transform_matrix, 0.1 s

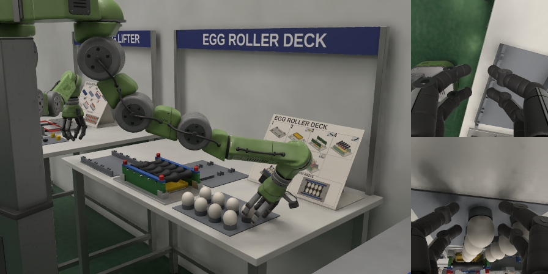R 415 -502 884, 3 52 -86, -100 6 0, 53, tips 19 -35 147, 18 34 147, -18 35 147, -18 -35 147. L 517 473 989, 0 0 -100, 100 -5 0, 22, tips 18 18 147, 18 -19 147, -18 -19 147, -18 19 146. Base. Camera -735 -1071 1434, 81 54 -23, 55 -83 0
right matrix: -0.054 -0.998 0.027 0.415 -0.853 0.060 0.518 -0.502 -0.518 0.005 -0.855 0.884; gripper: 0.053; thumb: 0.019 -0.035 0.147; index: 0.018 0.034 0.147; middle: -0.018 0.035 0.147; ring: -0.018 -0.035 0.147
left matrix: 0.049 0.999 -0.003 0.517 0.999 -0.049 0.002 0.473 0.002 -0.003 -1.000 0.989; gripper: 0.022; thumb: 0.018 0.018 0.147; index: 0.018 -0.019 0.147; middle: -0.018 -0.019 0.147; ring: -0.018 0.019 0.146
base: 0.000 0.000 0.000

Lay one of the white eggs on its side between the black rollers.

right matrix: -0.053 -0.998 0.030 0.415 -0.855 0.061 0.515 -0.499 -0.516 0.002 -0.857 0.878; thumb: 0.019 -0.035 0.146
left matrix: 0.049 0.999 -0.004 0.517 0.999 -0.049 0.001 0.473 0.001 -0.004 -1.000 0.989; thumb: 0.018 0.019 0.147; middle: -0.018 -0.018 0.147; ring: -0.018 0.018 0.146
